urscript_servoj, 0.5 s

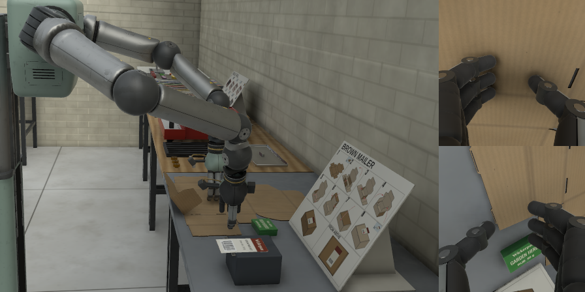R joints 63 52 -84 78 -57 10 30, 558 -269 860, 6 45 -89, 12 88 45, 40, tips 0 -30 145, 23 28 147, 0 28 147, -23 28 147. L joints 78 4 -114 61 -62 1 60, 566 35 820, 1 0 -100, -1 100 0, 40, tips 0 30 145, 23 -28 146, 0 -28 146, -23 -28 146. Torso joints 829. Base. Camera 252 -1653 1415, 18 95 -24, 98 -17 5
servoj([1.0963, 0.9020, -1.4642, 1.3542, -1.0009, 0.1825, 0.5271]) # right
rq_move(174) # right
set_thumb([0.000, -0.030, 0.145]) # right
set_index([0.023, 0.028, 0.147]) # right
set_middle([0.000, 0.028, 0.147]) # right
set_ring([-0.023, 0.028, 0.147]) # right
servoj([1.3668, 0.0750, -1.9975, 1.0669, -1.0813, 0.0234, 1.0509]) # left
rq_move(174) # left
set_thumb([0.000, 0.030, 0.145]) # left
set_index([0.023, -0.028, 0.146]) # left
set_middle([0.000, -0.028, 0.146]) # left
set_ring([-0.023, -0.028, 0.146]) # left
set_torso([0.829])
set_base([0.000, 0.000, 0.0000])

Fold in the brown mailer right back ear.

servoj([1.0694, 0.8481, -1.5104, 1.2683, -0.9391, 0.1996, 0.4975]) # right
rq_move(173) # right
set_index([0.023, 0.027, 0.147]) # right
set_middle([0.000, 0.027, 0.147]) # right
set_ring([-0.023, 0.027, 0.147]) # right
servoj([1.3324, 0.0376, -2.0256, 1.0028, -1.0713, 0.0292, 1.0327]) # left
rq_move(145) # left
set_thumb([0.000, 0.034, 0.147]) # left
set_index([0.023, -0.041, 0.149]) # left
set_middle([0.000, -0.039, 0.149]) # left
set_ring([-0.023, -0.035, 0.148]) # left
set_base([0.000, 0.000, 0.0001])
